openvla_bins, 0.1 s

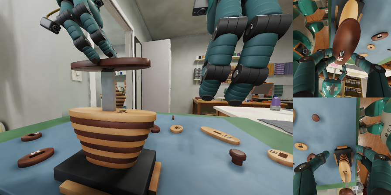R 90 -13 136, -17 98 11, -34 5 -94, 64, tips 0 -41 145, 12 41 147, -12 40 147. L -71 -74 182, 48 87 -6, 11 1 99, 42, tips 0 31 145, 12 -31 147, -12 -24 146. Base. Head 0 5. Camera 1033, 0 -100 -9

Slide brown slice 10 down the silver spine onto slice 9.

128 128 128 128 128 128 130 128 128 128 128 128 128 128 128 128 128 137 129 128 128 128 54 128 128 128 128 128 128 128 128 128 128 128 128 128 128
